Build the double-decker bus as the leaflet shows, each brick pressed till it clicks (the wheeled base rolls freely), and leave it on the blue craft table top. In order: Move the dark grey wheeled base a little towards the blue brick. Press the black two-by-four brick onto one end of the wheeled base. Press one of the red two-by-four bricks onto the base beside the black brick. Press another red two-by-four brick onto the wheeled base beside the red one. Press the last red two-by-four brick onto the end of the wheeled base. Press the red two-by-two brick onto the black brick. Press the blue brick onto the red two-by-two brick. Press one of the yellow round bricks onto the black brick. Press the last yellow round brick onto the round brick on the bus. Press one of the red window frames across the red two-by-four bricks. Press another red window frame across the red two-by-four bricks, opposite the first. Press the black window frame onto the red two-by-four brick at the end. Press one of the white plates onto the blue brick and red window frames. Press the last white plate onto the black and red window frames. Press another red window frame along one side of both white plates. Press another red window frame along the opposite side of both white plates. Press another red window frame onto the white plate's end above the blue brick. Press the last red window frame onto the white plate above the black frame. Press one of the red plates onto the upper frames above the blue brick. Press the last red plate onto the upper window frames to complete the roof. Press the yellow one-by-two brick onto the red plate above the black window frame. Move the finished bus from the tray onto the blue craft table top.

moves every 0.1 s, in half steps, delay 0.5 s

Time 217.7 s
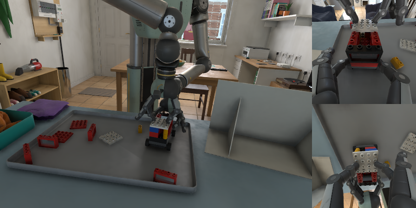C522 R509574395500600501403500525037t500477644i523590639m500532647r477589639e445468409 L514591416480543412404508526058t500539645i523423645m500464647r477422645e576550540

R491486504
R481478506498502499500t500501500r500504497
R474476507500508500500r500502498
R471478507500516500500e472486506
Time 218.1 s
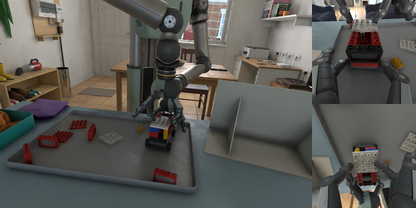C522 R509574395500600501403500525052t500464645i523597634m500533646r477599632e446468409 L514591416480543412404508526058t500539645i523423645m500464647r477422645e576550540

R472486506500526500500
R474492507500534500500r500502498
R472496506500536500500
R471498507500536500500
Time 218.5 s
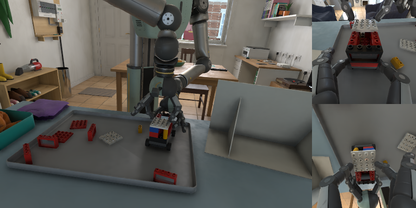C522 R507571395500600500404500526051t500465645i523596635m500533647r477603629e441467410 L514591416480543412404507526058t500539645i523423645m500464647r477422645e576550540

R471502507500536500500
R474504507500534500500
R472504506499534502500
R472504506499534502500
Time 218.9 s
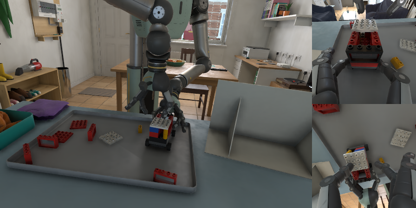C522 R501569396501600500411500546051t500465645i523596635m500533647r477600631e434466411 L514591416480543412404507526058t500539645i523423645m500464647r477422645e576550540

R474506507500536500500
R474506507500536500500
R472506506500536500500
R474506507500534500500
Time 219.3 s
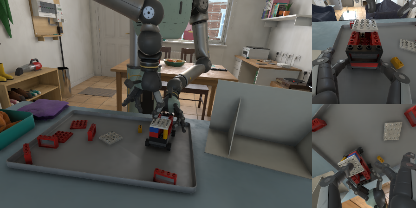C522 R494570397501600500426500567051t500465645i523596635m500533647r477601631e429467413 L514591416480543412404507526058t500539645i523423645m500464647r477422645e576550540

R474508507500534500500
R474508507500534500500
R474508507500536500500e482500509
R475508505500534500500
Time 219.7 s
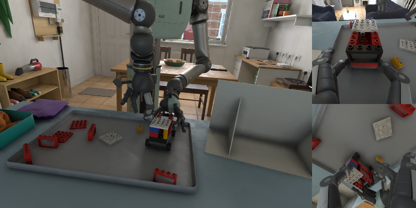C522 R488571398500600500447500584051t500465645i523596635m500533647r477601631e423469415 L514591416480543412404507526058t500539645i523423645m500464647r477422645e576550540

R475508505500534500500
R474510507499536502500
R474510507499536502500
R474510507500534500500
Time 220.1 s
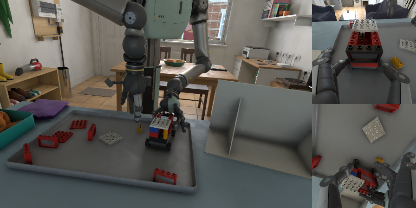C522 R482573399500600500471500596051t500465645i523596635m500533647r477601631e418470418 L514591416480543412404507526058t500539645i523423645m500464647r477422645e576550540

R477512506500534500500
R477512506500536500500
R477510506500536500500
R474512507500534500500
